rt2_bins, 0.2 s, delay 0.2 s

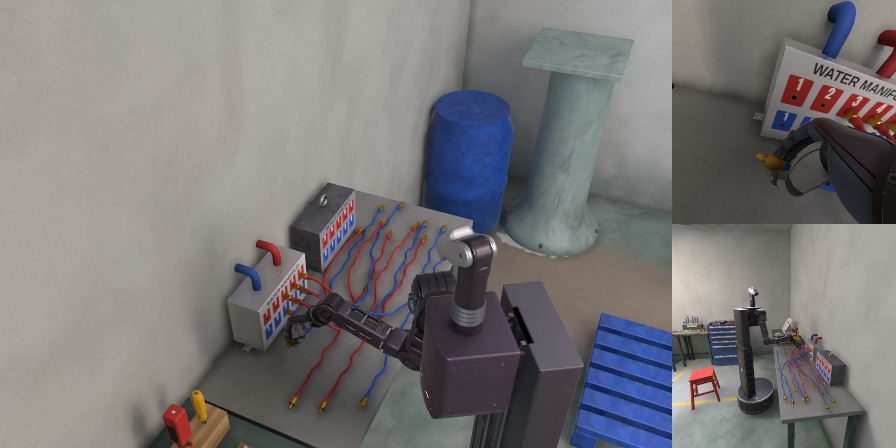R 407 -433 60, 28 22 -93, 60 -80 -1, 12, tips 12 27 104, 20 53 105, 5 52 105, -8 35 47, -18 35 43. Base. Camera 368 852 1508, -6 -78 -62, -99 10 -3

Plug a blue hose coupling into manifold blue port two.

0 126 124 127 134 130 102 254 128 128 128 128 128 128 128 128 128 128 128 128 128 128 128 128 128 128
